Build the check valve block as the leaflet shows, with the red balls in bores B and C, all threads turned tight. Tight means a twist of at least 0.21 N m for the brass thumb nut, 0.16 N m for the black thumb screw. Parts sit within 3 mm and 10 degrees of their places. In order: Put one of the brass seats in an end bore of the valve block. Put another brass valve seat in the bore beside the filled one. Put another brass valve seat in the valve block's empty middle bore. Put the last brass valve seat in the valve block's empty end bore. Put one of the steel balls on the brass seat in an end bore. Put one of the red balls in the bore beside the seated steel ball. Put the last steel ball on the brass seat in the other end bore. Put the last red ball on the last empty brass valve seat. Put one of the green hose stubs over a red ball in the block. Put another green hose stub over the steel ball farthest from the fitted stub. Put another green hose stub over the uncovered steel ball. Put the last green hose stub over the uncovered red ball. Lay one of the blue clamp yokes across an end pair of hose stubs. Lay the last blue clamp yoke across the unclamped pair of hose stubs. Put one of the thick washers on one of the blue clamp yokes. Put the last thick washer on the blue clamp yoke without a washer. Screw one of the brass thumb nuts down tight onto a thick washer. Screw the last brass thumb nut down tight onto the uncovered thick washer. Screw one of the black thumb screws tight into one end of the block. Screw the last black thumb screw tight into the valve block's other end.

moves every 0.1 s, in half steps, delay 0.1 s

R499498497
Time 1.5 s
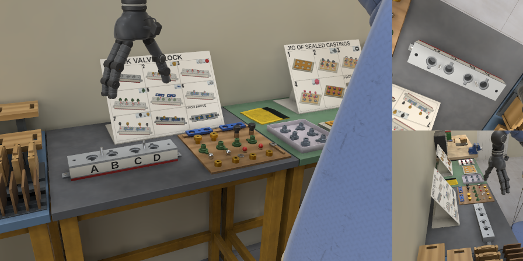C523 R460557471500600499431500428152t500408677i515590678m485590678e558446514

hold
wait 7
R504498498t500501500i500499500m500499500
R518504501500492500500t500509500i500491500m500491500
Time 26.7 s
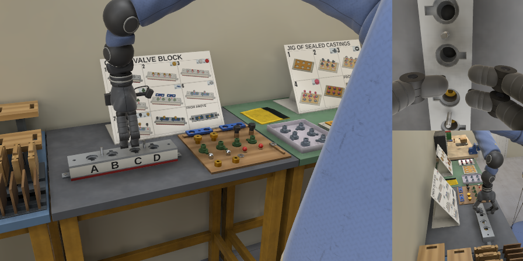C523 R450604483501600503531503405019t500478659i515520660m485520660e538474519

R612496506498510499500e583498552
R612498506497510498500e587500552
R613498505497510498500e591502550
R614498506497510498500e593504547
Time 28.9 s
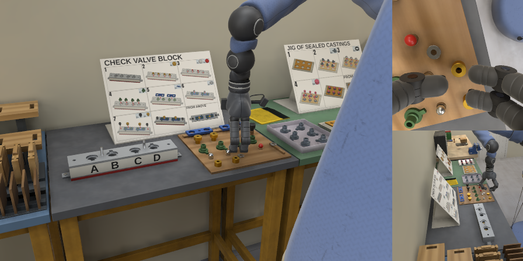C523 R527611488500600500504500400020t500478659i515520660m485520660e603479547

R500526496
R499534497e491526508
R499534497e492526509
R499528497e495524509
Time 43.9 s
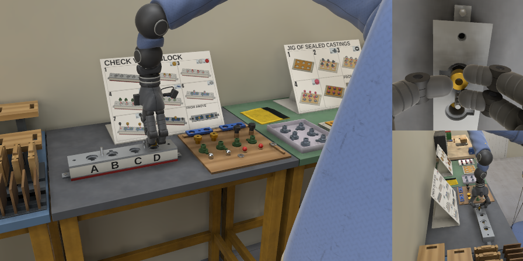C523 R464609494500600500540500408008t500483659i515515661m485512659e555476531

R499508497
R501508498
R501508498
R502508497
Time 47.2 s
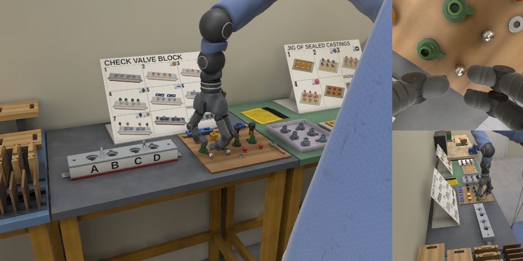C523 R508613494500600500584500445016t500480659i515519661m485518660e587472542

hold
hold
R499520497
R499540497501502498500
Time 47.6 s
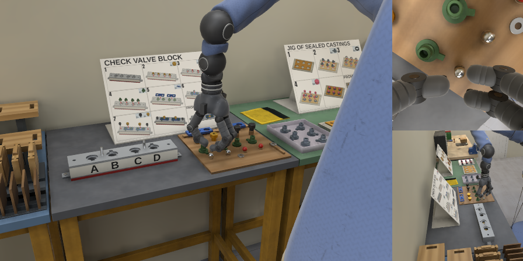C523 R508614494500600500584500445016t500480659i515519661m485518660e586474542

R499544497
R499528497
R500512496
hold
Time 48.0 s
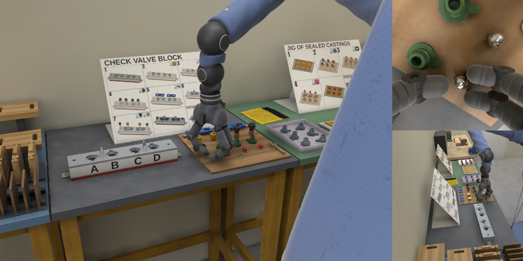C523 R508622494501600501583499444016t500480659i515519661m485518660e583478543

hold
hold
hold
R499502497
R499508497e499506502
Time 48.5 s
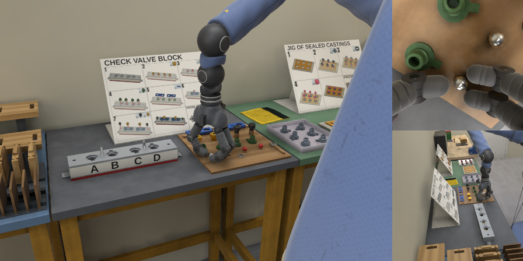C523 R508622494501600501583500444016t500480659i515519661m485518660e583479543

R501508498e499506502
R499496497e504506505
hold
R501498498
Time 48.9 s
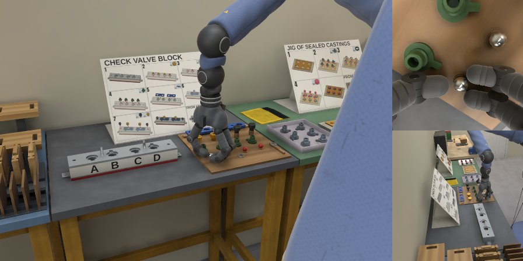C523 R508623493501600501583500444016t500480659i515519660m485518660e582479543

hold
hold
hold
R499498497t500506500i500495500m500495500
R498496496
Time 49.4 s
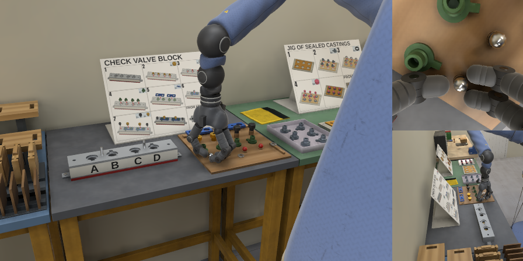C523 R508623494501600501583500444016t500480659i515519660m485518660e583479544

Rt500506500i500495500m500495500
R499498497499500502500t500504500i500495500m500495500
Rt500498500i500499499m500495500
Rm500495500
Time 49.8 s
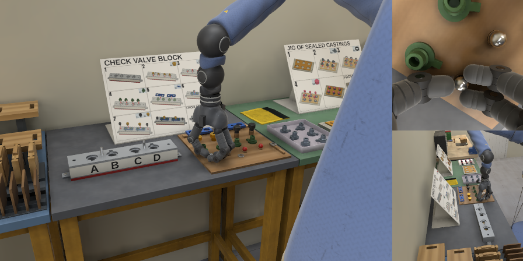C523 R507623494500600500583500444006t500486659i515515661m485513660e583479544

R499498497t500500499i500498499m500500499
Rt500503499i500497499m500500499
Rt500504499
hold
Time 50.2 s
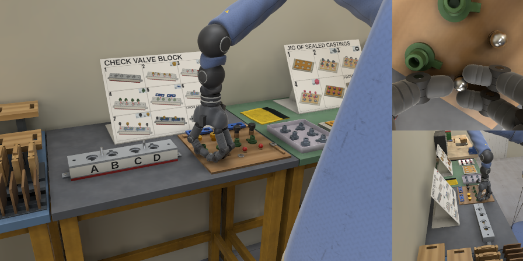C523 R507623494500600500583500444005t500485658i515514660m485510659e583479544

Ri500496499m500499500
hold
hold
R499496497i500496498
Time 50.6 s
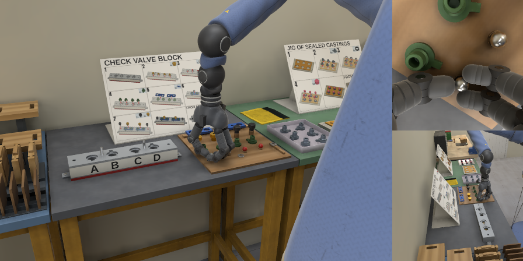C523 R507623494500600500583500444003t500486658i515514661m485510659e584479544

R499494497m500499499
R499490497
R499486497
R500478496
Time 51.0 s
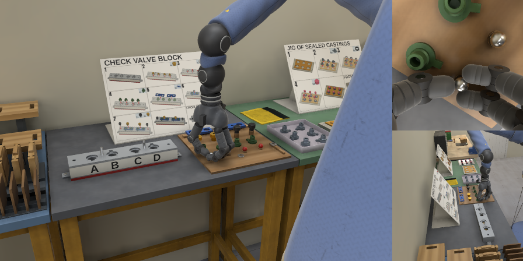C523 R507622494500600500583500444003t500486658i515514661m485509659e584479544

R500468496m500499500
R499450497500504500500
R495432497500510500500e523462488
R484412496500514500500e520450481
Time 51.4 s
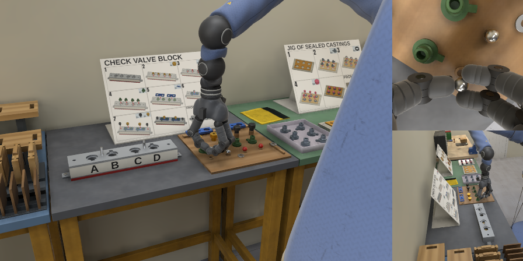C523 R507616493500600500583500444003t500486658i515513660m485509659e587475543

R474400492498516499500e514446476
R462400490499514497500
R448410486501514498500t500502499
R428426482500514500500
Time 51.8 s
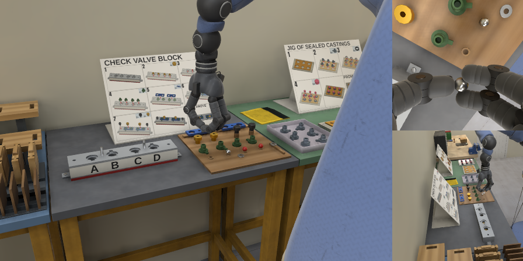C523 R501594492500600500576500434003t500486658i515513660m485509659e588461536

R415444479500514500500e440474468
R403464477500514500500e421484464
R397480475500514500500e411496465
R395492474500514500500e410508467
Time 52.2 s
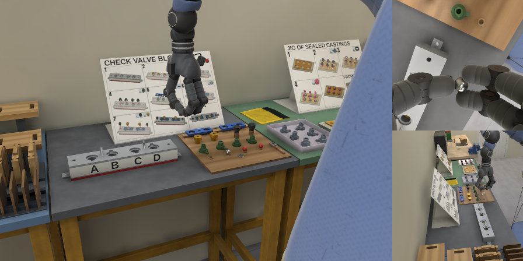C523 R485584489500600500569500428003t500486658i515513660m485509659e577457530

R397496475502514501500e410514467
R397498475501514503500e411518465
R397498475501514503500e415518463
R395500474501514503500e414520457
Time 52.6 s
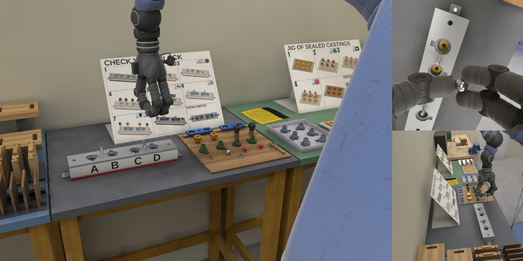C523 R463583485501600499561499421003t500486658i515513660m485509659e557459522

R397504475502514501500e413524455
R398512476502514501500e415530456
R403526477501514503500e416540457
R412548477501514503500
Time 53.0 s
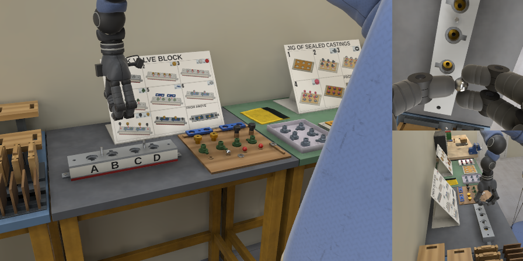C523 R440585480501600499552499415003t500486658i515513660m485509659e539463512

R426566481501514503500
R446580485501514503500
R466584492501514503500
R484576496
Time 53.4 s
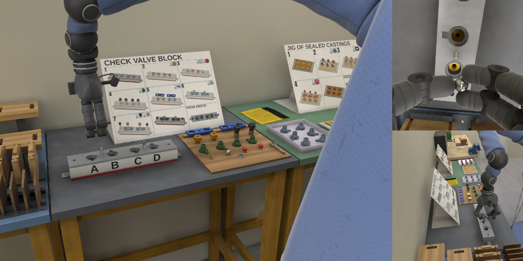C523 R424598476501600499543499410003t500486658i515513660m485509659e523475505

R493562496e479540500
R498540496e487526499
R499524497
hold
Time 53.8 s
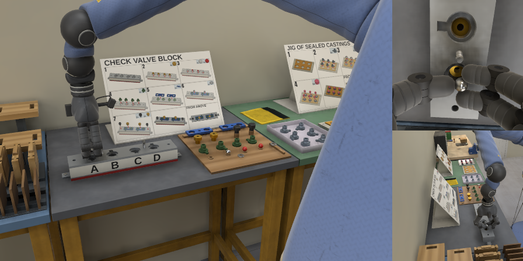C523 R421611475501600499540499408003t500486658i515513660m485509659e518483505

R501502498502500501500m500500501
R501498498
hold
hold
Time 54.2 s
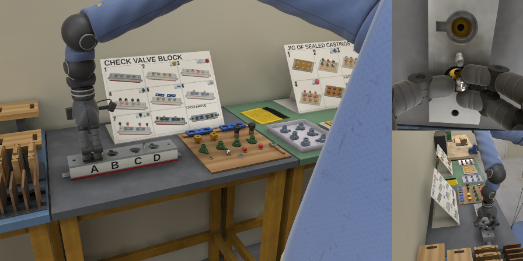C523 R421613476500600500540500408003t500486659i515513660m485509660e518484506

hold
R500498500
R502496501
R502496501
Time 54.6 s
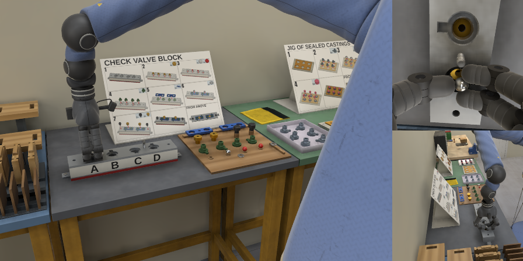C523 R421613476500600500540500408003t500486659i515513660m485509660e519484506

hold
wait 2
Rt500501500i500499500
Rt500499500i500499500
Rt500498500i500502500m500502500
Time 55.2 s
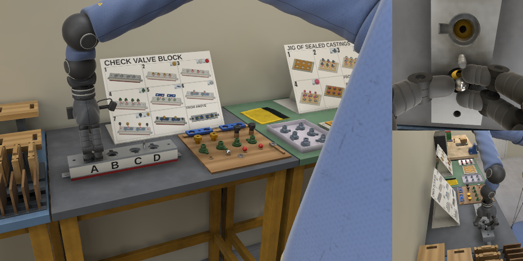C523 R421613476500600500540500408003t500486659i515514661m485509660e519484506

Rt500497500i500503500m500503500
Rt500496500i500504500m500505500
Rt500495500i500505500m500508500
Rt500497500i500503500
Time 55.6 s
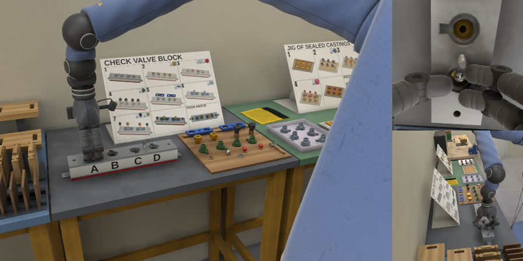C523 R422613476500600500540500408010t500482659i515517661m485513660e519484506

Ri500501499
hold
hold
hold
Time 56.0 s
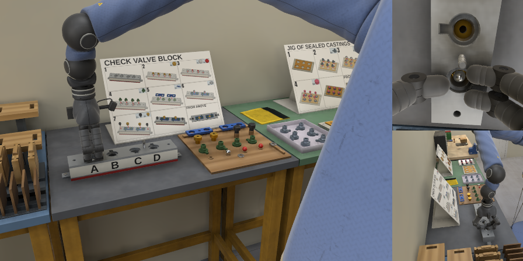C523 R422613476500600500540500408016t500480659i515518660m485519660e519484506

hold
R501482498
R507466500500502500500
R529456505500506500500
R556458511500510500500
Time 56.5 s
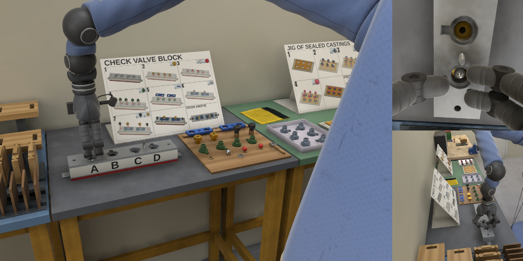C523 R423608477500600500539500408016t500480659i515518660m485519660e520482506

R579466520500510500500
R596478525501512498500e572478555
R604488527499512497500e578482556
R605494526499512497500
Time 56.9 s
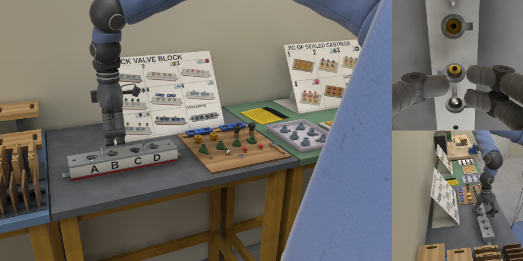C523 R440603482499600500531501405016t500480659i515518660m485519660e533476516

R606496528499512497500
R607498527499512497500
R606498528499512497500e587498550
R607498527499512497500e587498545
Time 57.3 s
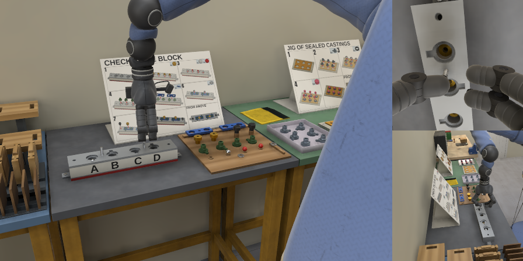C523 R466602489500600500522500402016t500480659i515518660m485519660e557474531

R605498526501512498500e591498543
R604498527501512498500e592504541
R606498528499512497500e598502538
R606498528499512497500
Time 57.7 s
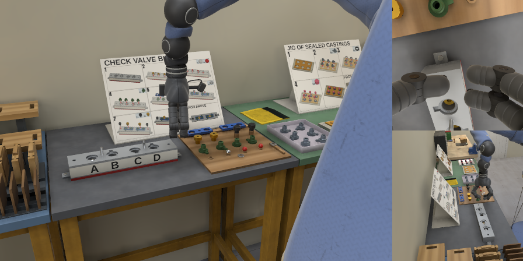C523 R488602495500600500513500401016t500480659i515518660m485519660e577473539

R607498527499512497500
R605496526501512498500
R604498527501512498500e608512525
R606498528499512497500e611512520
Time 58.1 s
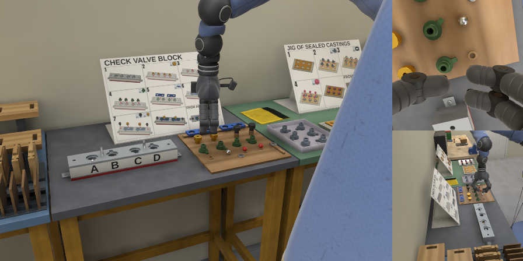C523 R508602500499600500505500400016t500480659i515518660m485519660e594475544

R606498528499512497500e616514516
R605500526501512498500e618518512
R604504527501512498500e620526509
R602512526501512498500e614536506
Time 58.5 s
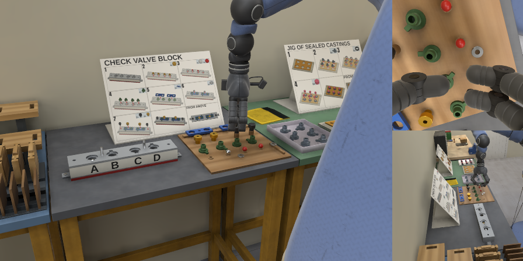C523 R530603507499600500496500400016t500480659i515518660m485519660e619477548

R587524522501512498500e596540505
R569534516501512498500e574540503
R543538509499512497500e545534505
R523536504501510498500
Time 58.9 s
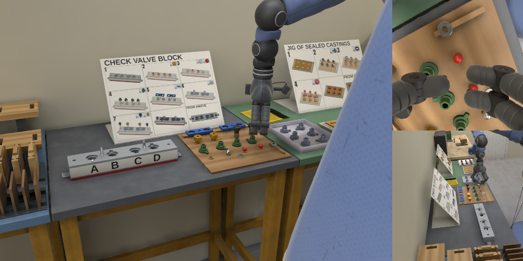C523 R549610512500600499486499401016t500480659i515518660m485519660e642486549

R507524500501506498500
R501510498
hold
R502498497
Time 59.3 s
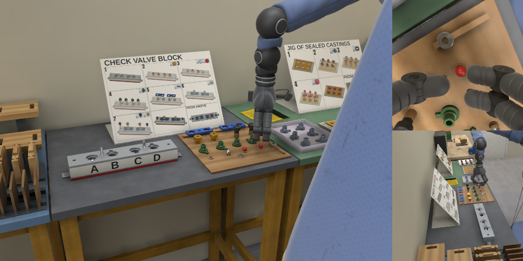C523 R549614512500600500484500401016t500480659i515518660m485519660e642488549

hold
hold
R499512497
R499526497
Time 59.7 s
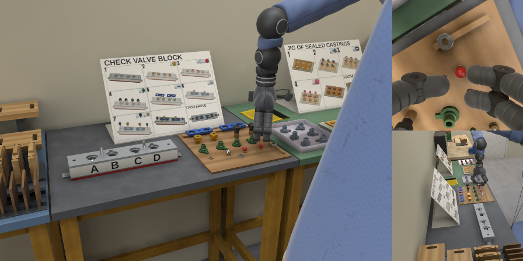C523 R550615512500600500484500401016t500480659i515518660m485519660e641489550

R499534497
R498534496
R500528496
R500518496
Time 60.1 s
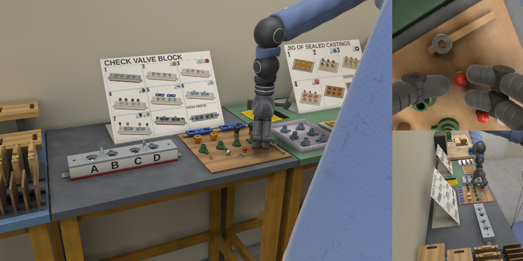C523 R549622512501600500484500401016t500480659i515518660m485519660e639493551

hold
hold
Rt500505500i500496500m500496500
Rt500506500i500495500m500495500
hold
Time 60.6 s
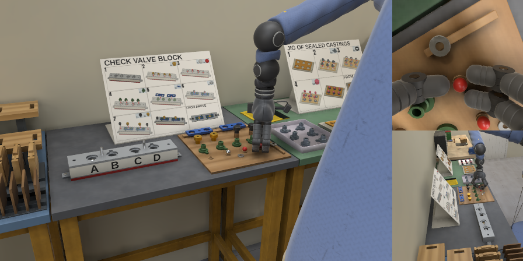C523 R550623512500600500484500401015t500481659i515518660m485518660e639494551

Rt500504500i500495500m500495500
Rt500499500i500499500m500495500
Rt500498500i500501500m500495500
Ri500501500m500495500
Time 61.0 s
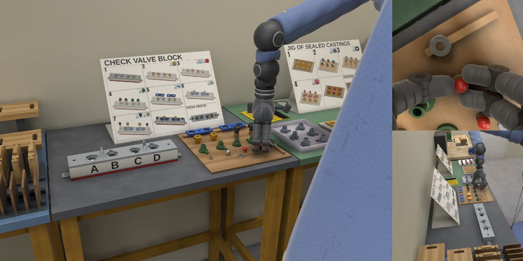C523 R550623512500600500484500401005t500485659i515514660m485511660e639494551

Rt500502499i500498499m500500499
Rm500501499
Rt500503499i500497499m500501499
hold
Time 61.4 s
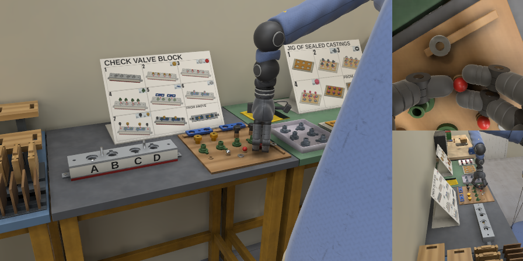C523 R549623512500600500484500401005t500484659i515514660m485510660e639494551

hold
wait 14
Rt500501500i500499500
Rt500501500i500499500
Rt500498500i500502500m500502500
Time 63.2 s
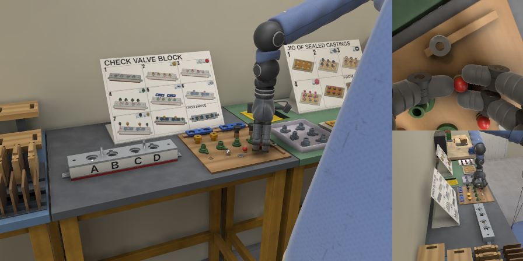C523 R550623512500600500484500401004t500485659i515514660m485510659e639494551

Rt500497500i500503500m500503500
Rt500495500i500505500m500505500
hold
Rm500503500
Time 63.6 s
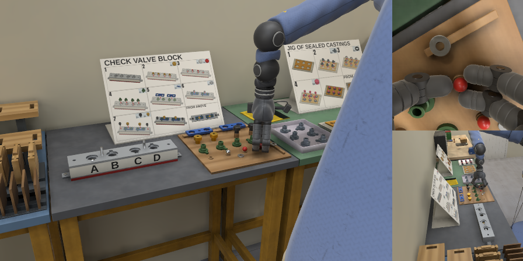C523 R549623512500600500484500401011t500481659i515517660m485513659e639494551

hold
hold
Ri500501500
R499486497
R499464497e516480493
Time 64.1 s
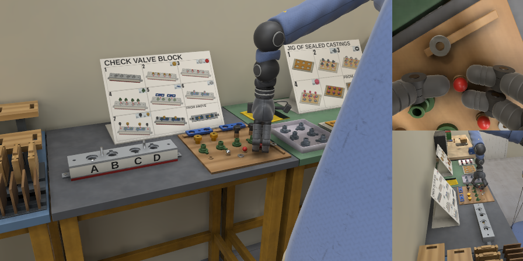C523 R549622512500600500484500401015t500480659i515519660m485515659e639494551

R501452498i500499500m500502500
R500458496i500499500m500503501
R500472496
hold
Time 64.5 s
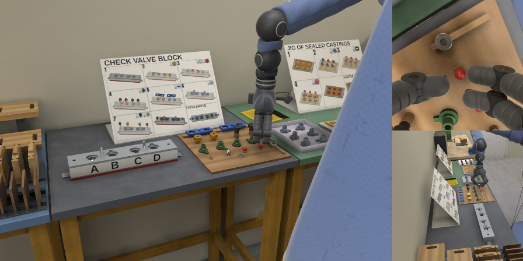C523 R550614511500600500484500401016t500479659i515518660m485518660e641489550

hold
hold
hold
R499520497
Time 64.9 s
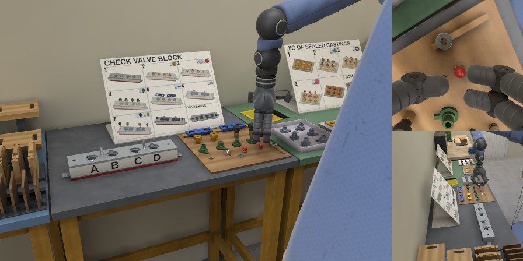C523 R550614512500600500484500401016t500479659i515518660m485518660e641489550

R498542499
R498544499
R501530498e501516505
R502514497
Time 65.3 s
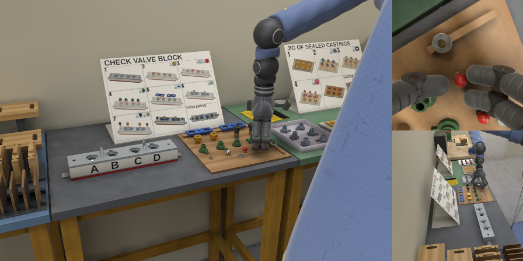C523 R549622512501600500484500401016t500479659i515518660m485518660e639493551

R500502496502502501500
hold
Rt500505500i500496500m500496500
Ri500495500m500495500
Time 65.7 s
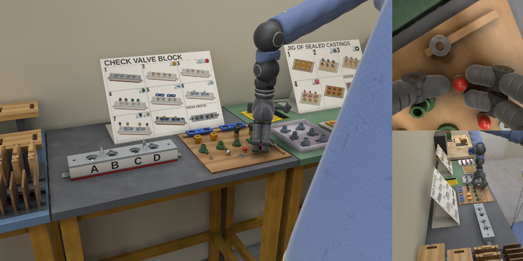C523 R549623512500600500483500401016t500480659i515518660m485518660e638493551

Rt500505500
Rt500504500i500495500m500495500
Rt500499500i500501500m500495500
Rm500495500
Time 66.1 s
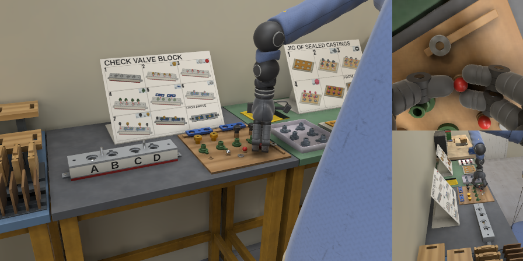C523 R549623512500600500483500401006t500485659i515514660m485512660e638493551

Ri500501500m500495500
Rt500502499i500498500m500501500
Rt500503499i500497499m500501499
hold
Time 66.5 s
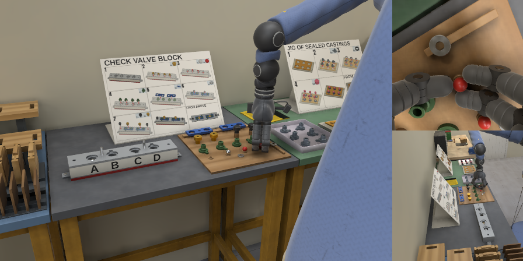C523 R549623512500600500483500401005t500484658i515514660m485509660e638493551

hold
Ri500498500
hold
hold
